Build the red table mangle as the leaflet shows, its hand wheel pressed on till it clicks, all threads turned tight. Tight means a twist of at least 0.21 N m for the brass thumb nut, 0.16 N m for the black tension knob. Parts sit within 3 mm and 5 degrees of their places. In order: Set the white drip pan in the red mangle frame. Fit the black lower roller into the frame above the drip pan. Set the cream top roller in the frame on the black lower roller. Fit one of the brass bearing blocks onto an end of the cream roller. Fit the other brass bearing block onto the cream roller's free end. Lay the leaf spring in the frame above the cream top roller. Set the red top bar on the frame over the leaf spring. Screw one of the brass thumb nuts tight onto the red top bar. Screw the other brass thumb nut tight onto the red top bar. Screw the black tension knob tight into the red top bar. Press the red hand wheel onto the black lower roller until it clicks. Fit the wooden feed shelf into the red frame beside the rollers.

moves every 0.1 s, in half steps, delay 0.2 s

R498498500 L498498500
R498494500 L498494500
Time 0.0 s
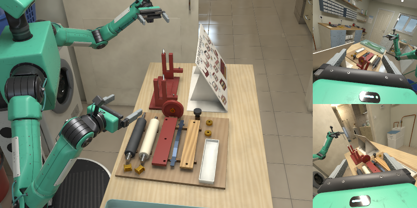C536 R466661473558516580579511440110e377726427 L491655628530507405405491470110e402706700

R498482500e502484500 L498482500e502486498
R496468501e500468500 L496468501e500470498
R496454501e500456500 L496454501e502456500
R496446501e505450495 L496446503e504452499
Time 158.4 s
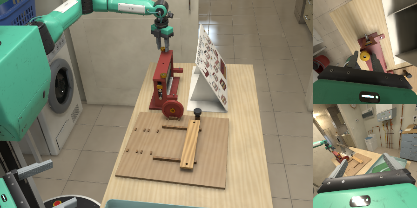C536 R442632367579516560559511420110e343697348 L498697634500600500580499440040e406630642

L498498498500388500500
L498498500500388500500
L496498501500386500500
Re500500498 L498498500500392500500e502494500
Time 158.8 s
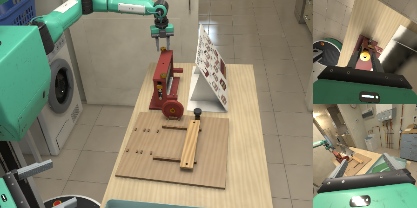C536 R442632367579516560559511420110e343697348 L499697634501600500599500517040e405631642

L498498498500416500500
L500496498500446498500
L498498498500472500500
hold
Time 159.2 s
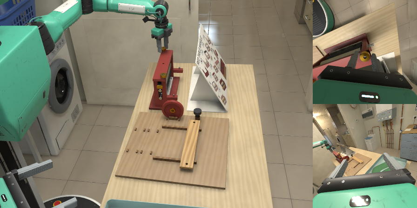C536 R442632367579516560559511420110e343697348 L499697634501600500562500579040e406630642

hold
hold
L496498501500518500478
L496498501500538500500
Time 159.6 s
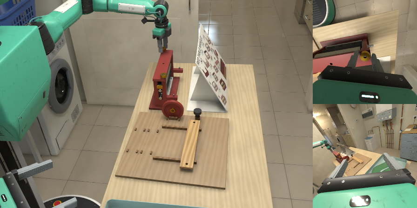C536 R442632367579516560559511420110e343697348 L499697634500600500551500586040e406630642

L498498498500570500500
L498498498500596500500
L498498498500612500500
L497498496500614500500
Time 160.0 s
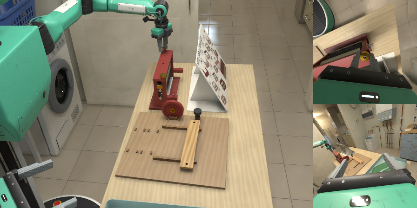C536 R442632367579516560559511420110e343697348 L498697634500600500572500569028e405630642

L497498496500614500500
L495498497500614500500
Re500500498 L495498497500614500500e502494500
L495498497500614500500
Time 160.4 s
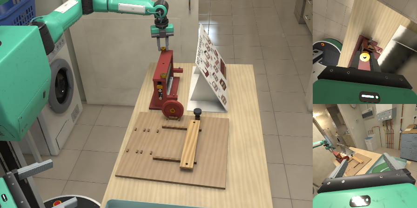C536 R442632367579516560559511420110e343697348 L499697634501600500600499495028e406631642

L495498497500614500500
L495498497500614500500
L495498497500614500500
L495498497500614500500
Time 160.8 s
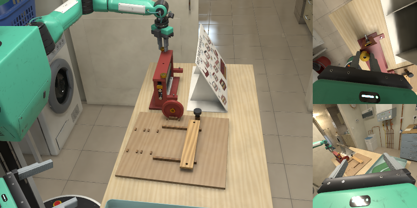C536 R442632367579516560559511420110e343697348 L499697634501600500564499423028e406630642

L496498499500614500500
L496498499500614500500
L494498499500614500500
Re502502500 L496498499500614500500e502494500
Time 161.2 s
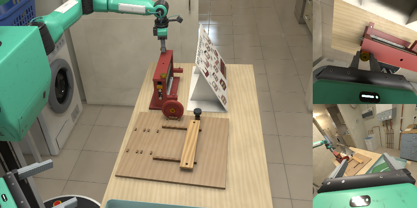C536 R442632367579516560559511420110e343697348 L499697634501600499487500401028e406631642

L496498499500614500500
L496498499500614500500
L496498501500614500500
L496498501500614500500
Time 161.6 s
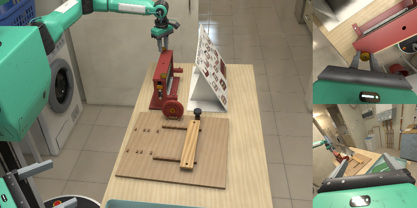C536 R442632367579516560559511420110e343697348 L499697634501600499418500442028e406630642

L496498501500614500500
L496498501500614500500
L496498501500614500500
L496498501500614500500e502496498
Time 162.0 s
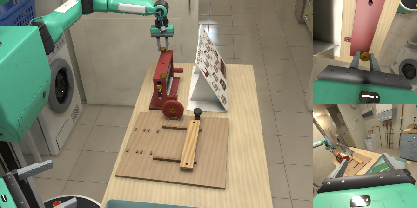C536 R442632367579516560559511420110e343697348 L499697634500600499402500521028e406631642

L498498500500612500500
L498498500500608500500
L498498500500586498500
L498498498500554498512
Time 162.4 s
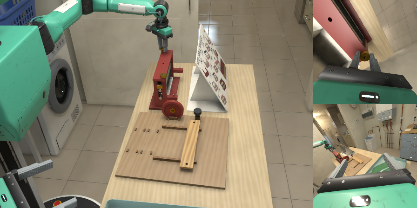C536 R442632367579516560559511420110e343697349 L498697634500600500449501586028e406630642

L498498498500510500500
L498498500500472500500
L498498500500434500500
L498498498500404500500
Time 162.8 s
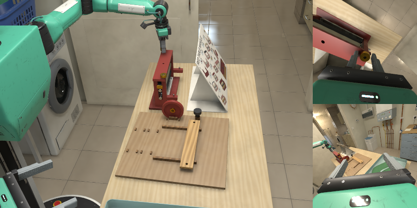C536 R442632367579516560559511420110e343697349 L498697634501600500486500599040e405631642

L498496498500390500500
Re500500498 L498498498500388500500e502494500
L498498500500386498500
L500496500500388498500
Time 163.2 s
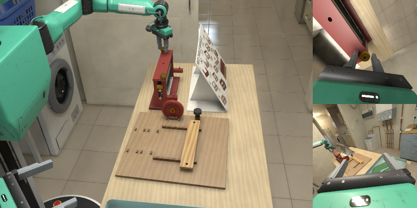C536 R442632367579516560559511420110e343697349 L498697634500600500432500574040e405631642

L496498499500388500500
L498498498500388500500
L498498500500388500500
L498498500500388500500
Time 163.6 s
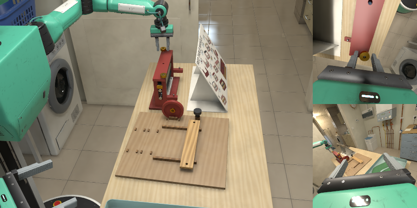C536 R442632367579516560559511420110e343697348 L498697634501600500400501501040e405631642

L498498498500388500500
Re500500498 L498498498500386500500e502494500
Re506504499 L498498500500388498500
L498496500500388498500
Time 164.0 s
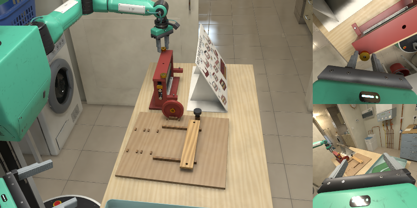C536 R442632367579516560559511420110e343697348 L498697634500600500431500428040e406631642

L496498499500388500500
L498498498500388500500
L500498498500388500500
L498498500500388500500
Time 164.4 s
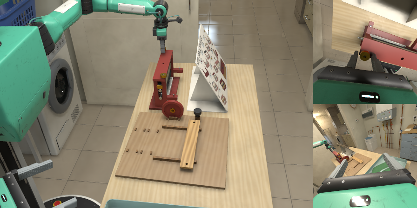C536 R442632367579516560559511420110e344697348 L498697634501600500516500401040e405631642

L498498500500386500500
L498498500500388500500e502496498
L498498498500388500500
L498496498500388500500
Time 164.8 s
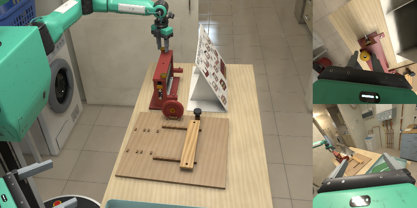C536 R442632367579516560559511420110e344697348 L498697634501600500577499436040e405631642

L498498498500388500500
L498498500500388500500
L498498500500388500500
Re500500498 L498498500500392500500e502494500
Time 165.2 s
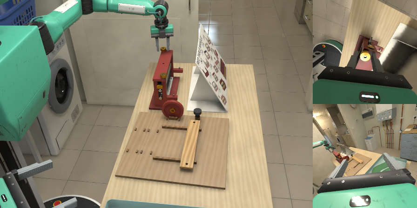C536 R442632367579516560559511420110e343697349 L498697634501600500599499512040e405631642

L498496498500416500500
L498496498500446500500
L496498499500472500500
hold
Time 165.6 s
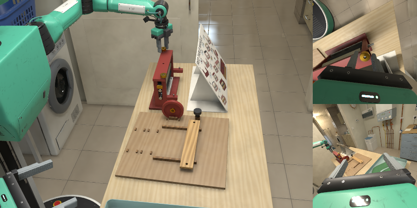C536 R442632367579516560559511420110e343697349 L499697634501600500566500575040e406630642

L498498500
hold
hold
hold
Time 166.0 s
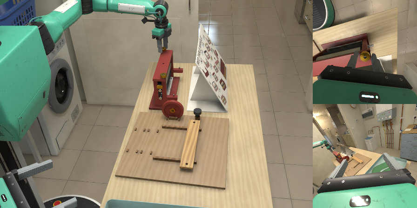C536 R442632367579516560559511420110e343697348 L498697634501600500556500583040e405630642

L498498498500518500478
L498498498500538500500
L498498498500568500500
L498498498500594500500
L498498498500608500500
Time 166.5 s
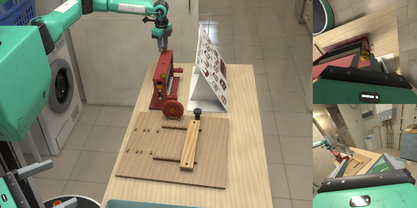C536 R442632367579516560559511420110e343697349 L498697634501600500566500575029e406630642

L498498498500612500500
L496498499500610500500
L495498497500610500500
Re500500498 L495498497500610500500e502494500
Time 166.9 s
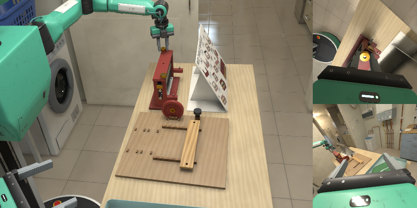C536 R442632367579516560559511420110e343697349 L499697634501600500599499512029e406631642

L495498497500610500500
L495498497500610500500
L495498497500610500500
L495498497500610500500
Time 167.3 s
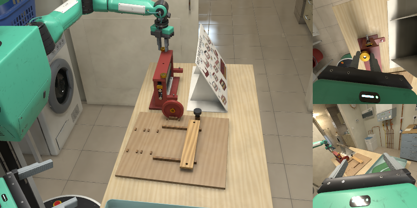C536 R442632367579516560559511420110e343697348 L499697634501600500578499437029e406630642

L496498499500610500500
L496498499500610500500
L496498499500610500500
L496498499500610500500
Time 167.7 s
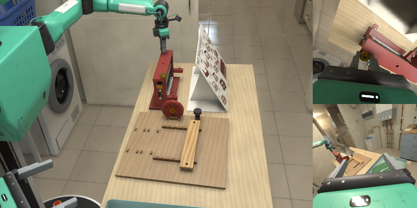C536 R442632367579516560559511420110e343697348 L499697634501600499509499400029e406631642

L496498499500610500500e500496498
L496498499500610500500
L496498499500610500500
L496498499500612500500
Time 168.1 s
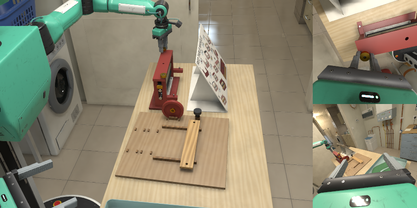C536 R442632367579516560559511420110e343697348 L499697634501600499435500424029e406631642

L496498501500610500500
L496498501500610500500
L496498501500610500500
Re502500498 L496498501500610498500e502494500
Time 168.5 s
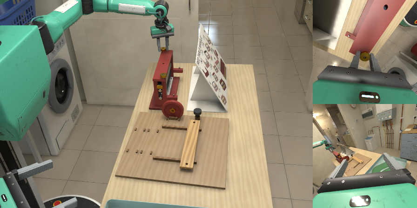C536 R442632367579516560559511420110e343697349 L499697634500600499400500493029e406631642

L496498501500610498500
L496498501500610500500
L498498500500606500500
L498498498500582500500
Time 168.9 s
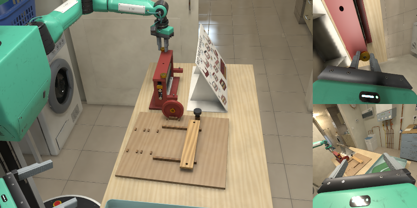C536 R442632367579516560559511420110e343697349 L499697634501600499425501567029e405630642

L498498498500552500511
L498498498500510500500
L498498498500474500500
L498496500500432500500
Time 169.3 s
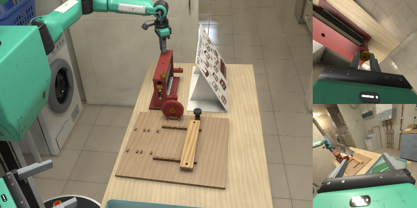C536 R442632367579516560559511420110e343697349 L498697634500600499476501597030e406631642

L498498500500404500500
L498498498500390500500
L498498498500388500500
L498498500500386500500
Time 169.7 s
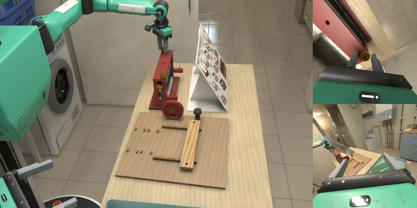C536 R442632367579516560559511420110e343697349 L498697634500600499439501579040e406631642

Re500500498 L498498500500388500500e502494500
L498496498500388500500
L498496498500388498500
L496498501500386500500
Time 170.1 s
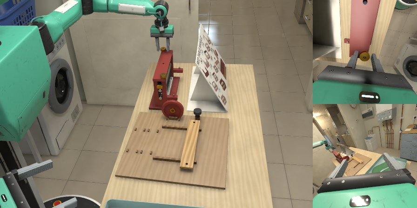C536 R442632367579516560559511420110e343697348 L498698634500600499400500510040e406631642

L498498500500386500500
L500498498500388500500
L498498498500388500500
L498498498500388500500
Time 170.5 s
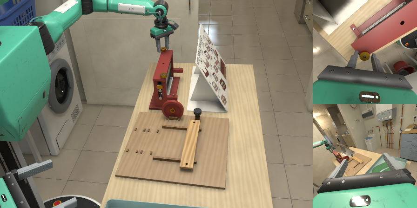C536 R442632367579516560559511420110e343697348 L498697634501600499425500434040e405631642

Re500500498 L498498500500388500500e502494500
L498498500500388500500
L498496500500388500500
L496498499500386500500
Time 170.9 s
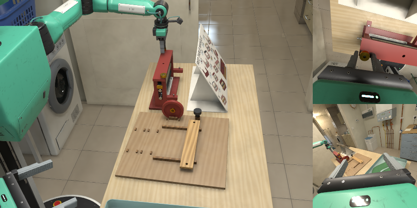C536 R442632367579516560559511420110e343697348 L498698634500600499496499400040e406631642

L498498498500386500500
L498498500500388500500
L498498500500388500500
L498498500500388500500
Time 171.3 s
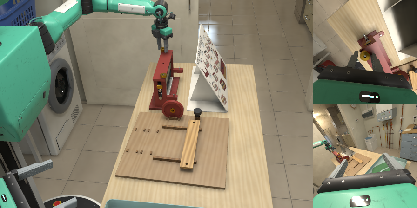C536 R442632367579516560559511420110e343697348 L498697634501600499570499429040e405631642

L498498498500388500500e506496497
L498498498500388500500
L498498498500388500500
L498498500500388500500
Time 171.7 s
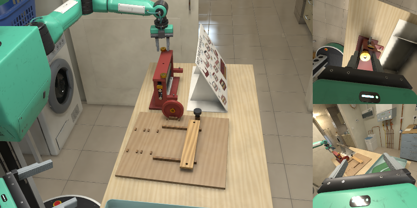C536 R442632367579516560559511420110e343697348 L498697634501600499600499502040e405631642

L498496500500392500500
L498496498500416500500
L498498498500444500500
L498498500500472500500
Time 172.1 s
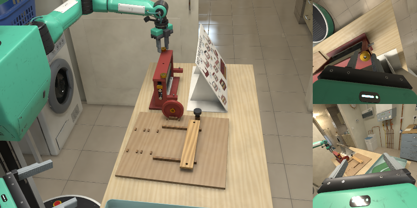C536 R442632367579516560559511420110e343697349 L498697634501600500568500573040e405631642

L498498500
hold
hold
L498498498500518500478
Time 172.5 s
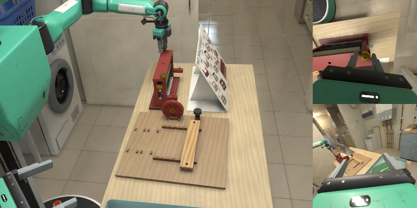C536 R442632367579516560559511420110e343697349 L498697634501600500546500589040e405631642

L498498498500538500500
L498498498500570500500
L498498498500598500500
L498498498500610500500
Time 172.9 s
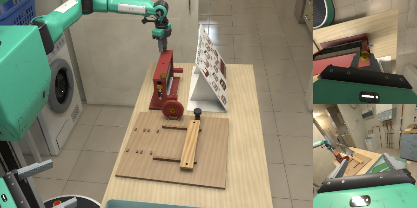C536 R442632367579516560559511420110e343697349 L498697634501600500557500582028e405631642

L498498498500614500500
L496498499500614500500
L496498499500614500500
L496498499500614500500
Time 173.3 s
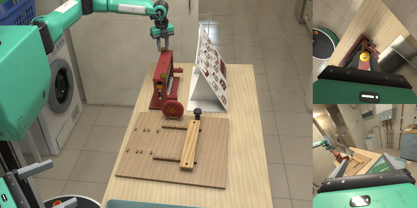C536 R442632367579516560559511420110e343697349 L499697634501600500598499521028e405631642

L495498497500614500500
L495498497500614500500
L495498497500614500500e504494499
L495498497502614500500
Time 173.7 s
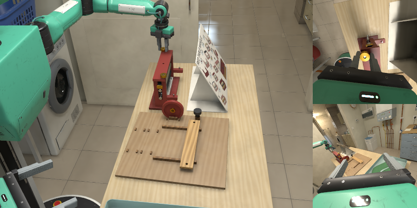C536 R442632367579516560559511420110e343697349 L499697634501600499582499442028e405632642

L496498499502614500500
L496498499500614500500
L496498499500614500500
L496498499502614500500
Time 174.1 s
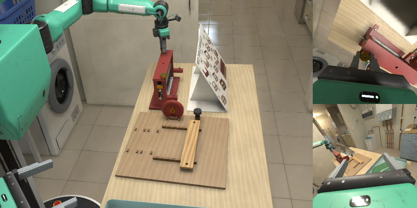C536 R442632367579516560559511420110e343697349 L499697634501600499513499401028e405631642

L496498499502614500500
L496498499502614500500
L496498499502614500500
L496498499502614500500
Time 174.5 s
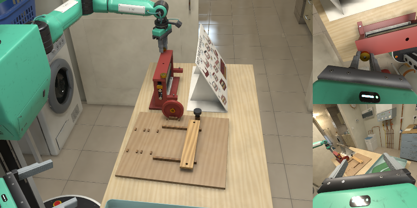C536 R442632367579516560559511420110e343696349 L499698634501600499436500423028e405631642

L496498499500614500500
Re502500498 L496498499500614500500e504494499
L496498501500614500500
L496498501500614500500
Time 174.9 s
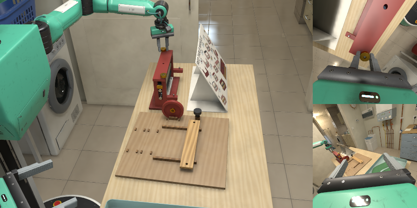C536 R442632367579516560559511420110e343696349 L499698634501600499400501495028e405632642

L496498501500614500500
L496498501500614500500
L498498500500608500500
L498498498502584500500
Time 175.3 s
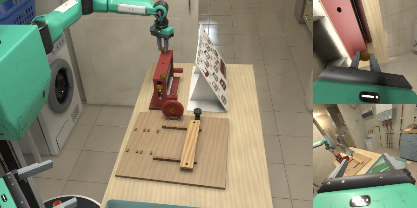C536 R442632367579516560559511420110e343697349 L499698634501600499429501570028e405631642

L498498498502552500512
L498498498500512500500
L498498498500474500500
L498496500500434500500
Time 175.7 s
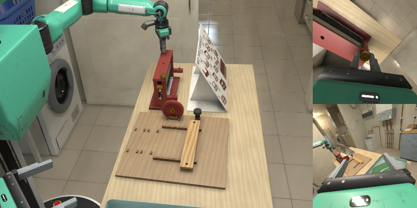C536 R442632367579516560559511420110e343697349 L498698634501600499481501598034e405632642

L498496500500406500500
L498498500500392500500
L498498498500390500500
Re500500498 L498498498500390500500e502494500
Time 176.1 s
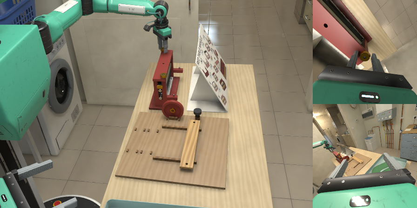C536 R442632367579516560559511420110e343697349 L498698634501600499436501577040e405632642

L498498498500390500500
L498496500500390500500
L496498501500390500500
L498498500500390500500
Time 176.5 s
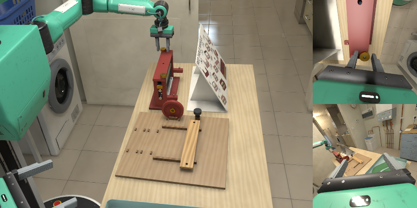C536 R442632367579516560559511420110e343697349 L499697634501600499402501519040e406631642

L498498498500390500500
L498498498500390500500
L498498498502390500500
L498496500502390500500
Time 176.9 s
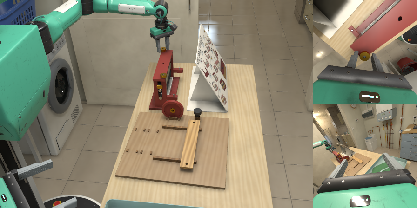C536 R442632367579516560559511420110e343697349 L498698634500600499418500443040e406631642

L498498498500392498500
Re500500498 L498498500500390498500e502494500
L498498500500390500500
L500496500500390500500
